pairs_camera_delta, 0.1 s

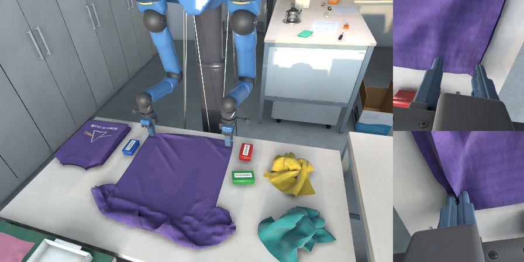R -249 12 1447, 8 77 63, -32 62 -72, 4. L 166 49 1315, 8 77 63, 31 -62 72, 40. Base. Camera 1713, -8 -77 -63

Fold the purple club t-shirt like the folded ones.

R: position x=+0 y=+2 z=+1 rotation rx=+0.0 ry=+0.0 rz=+0.0 grip=+2 | L: position x=+0 y=+3 z=+2 rotation rx=+0.1 ry=+0.0 rz=+0.0
